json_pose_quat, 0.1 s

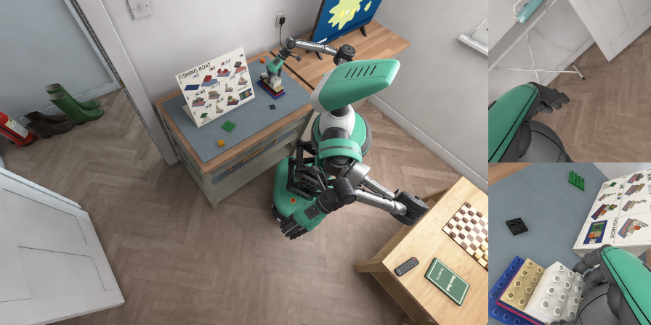R 386 -403 91, -4 -4 -100, 68 73 -5, 39, tips 14 10 124, 14 83 125, 6 45 63, -10 42 56, -22 42 51. L 245 500 265, 0 1 -100, -77 -64 0, 96, tips 15 12 123, 21 -106 124, 4 -106 125, -13 -107 122, -28 -104 102. Base. Camera 436 716 1054, 4 -46 -88, -99 -16 4
{"right": {"position": [0.386, -0.403, 0.091], "rotation": [0.010, -0.368, -0.930, 0.025], "gripper": 0.039, "thumb": [0.014, 0.010, 0.124], "index": [0.014, 0.083, 0.125], "middle": [0.006, 0.045, 0.063], "ring": [-0.010, 0.042, 0.056], "little": [-0.022, 0.042, 0.051]}, "left": {"position": [0.245, 0.500, 0.265], "rotation": [0.003, -0.905, 0.426, 0.002], "gripper": 0.096, "thumb": [0.015, 0.012, 0.123], "index": [0.021, -0.106, 0.124], "middle": [0.004, -0.106, 0.125], "ring": [-0.013, -0.107, 0.122], "little": [-0.028, -0.104, 0.102]}, "base": [0.000, 0.000, 0.000]}

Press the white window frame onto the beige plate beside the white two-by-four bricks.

{"right": {"position": [0.385, -0.405, 0.090], "gripper": 0.023, "thumb": [0.016, 0.031, 0.121], "index": [0.017, 0.061, 0.122], "ring": [-0.010, 0.042, 0.057], "little": [-0.021, 0.041, 0.052]}}
